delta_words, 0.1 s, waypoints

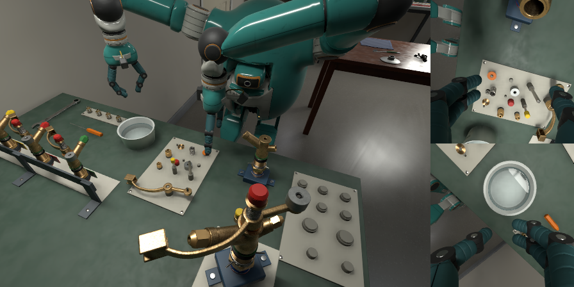R -268 363 633, 0 100 1, -89 0 -46, 27, tips 0 -23 145, 12 21 146, -12 21 146. L 0 399 474, -1 100 3, -17 3 -99, 95, tips 0 75 145, 12 -36 147, -12 -38 147. Base. Camera 537, 1 69 73, 100 -2 0

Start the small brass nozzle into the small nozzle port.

R right 0 cw 1 close 1t500500500i500501500m500500500 L left 63 down 20 near 9 tipaway 0 close 18i500518500m500520500 B501499500
